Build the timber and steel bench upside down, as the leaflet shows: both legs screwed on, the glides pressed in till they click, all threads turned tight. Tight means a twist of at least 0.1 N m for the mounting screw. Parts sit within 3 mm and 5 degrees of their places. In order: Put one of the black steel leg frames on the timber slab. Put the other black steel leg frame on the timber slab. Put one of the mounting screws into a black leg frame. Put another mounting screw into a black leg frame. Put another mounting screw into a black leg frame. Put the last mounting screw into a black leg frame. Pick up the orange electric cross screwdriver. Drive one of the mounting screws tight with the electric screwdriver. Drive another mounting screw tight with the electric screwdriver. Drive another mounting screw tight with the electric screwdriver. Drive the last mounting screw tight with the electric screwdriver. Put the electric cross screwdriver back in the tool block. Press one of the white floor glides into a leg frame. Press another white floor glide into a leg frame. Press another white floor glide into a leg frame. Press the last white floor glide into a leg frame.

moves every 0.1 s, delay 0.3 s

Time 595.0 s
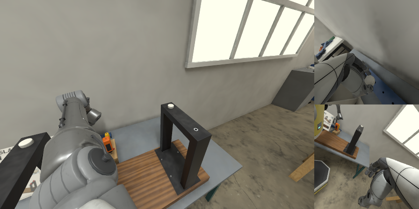C530 R628566202500600500485500599069t512508634i524593635m507593635r488594631e584534113 L357667415498600499599502510024t515474634i526433635m507433636r489454560e406556358 E545530

L544467503499503499500t501476493
L545466501499504500500t501476493
L545466499499506500500t501476493
L545466497499507500500t501476493
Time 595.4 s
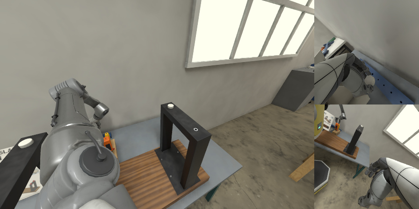C530 R628566201500600500485500599069t512508634i524593635m507593635r488594631e584534113 L374654418499600500600501508024t515473634i526433635m507434636r489454560e405544356 E545530

L544466495499508500500t501476493
L544466493499509499500t501476493
L543466490499511499500t501476493
L543466488499512500500t501476493
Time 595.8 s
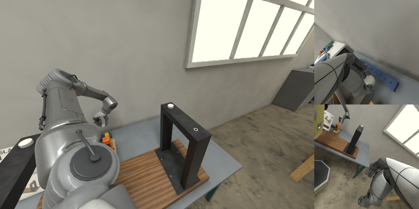C530 R628566201500600500485500599069t512508634i524593635m507593635r488594631e584534113 L394640418498600500600502498024t515474634i526433635m507434636r489454560e402536351 E545530

L543467486499513500500t501476493
L543467484499514500500t501476493
L542467482499515500500t501476493
L541468480499515500500t501476493e493499492
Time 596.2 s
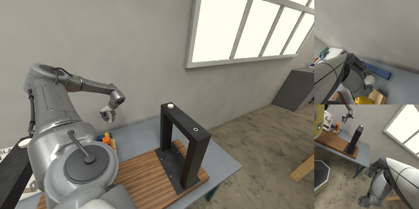C530 R628566201500600500485500599069t512508634i524593635m507593635r488594631e584534113 L412625414498600500598502482024t515474634i526433635m507434636r489454560e398531346 E545530

L541469479499516500500t501476493i498511496
L541469478499517499500t501476493
L541470476499517500500t501476493
L541470475499518500500t501476493
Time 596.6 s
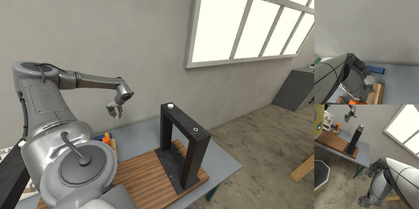C530 R628566201500600500485500599069t512508634i524593635m507593635r488594631e583534113 L430611406498600501592502461024t515474634i526433635m507434636r489454560e395530342 E545530

L541471474499518500500t501476493
L540472473499519500500t501476493
L540473472498519500500t500476493
L540473471498519500500t500476493
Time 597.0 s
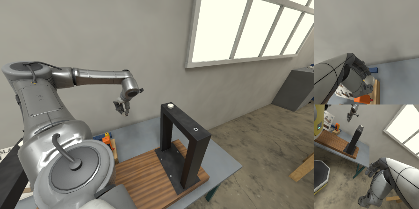C530 R628566201500600500485500599069t512508634i524593635m507593635r488594631e583534113 L447598397498600501579503439024t515473634i526433635m507434636r489454560e394529341 E545530

L541474470499519500500t500476493
L541476469499519499500t500476493
L541477469499519500500t500476493
L541478469499519500500t500476493
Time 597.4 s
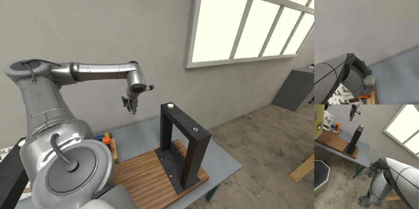C530 R628566201500600500485500599069t512508634i524593635m507593635r488594631e583534113 L464587385498600502559503420024t515473634i526433635m507434636r489454560e398527344 E545530

L542479469498519500500t500476493
L542481468498518500500t500476493e531487519
L542482468499518500500t500476493e536484518
L543483468499517500500t500476493e539484518
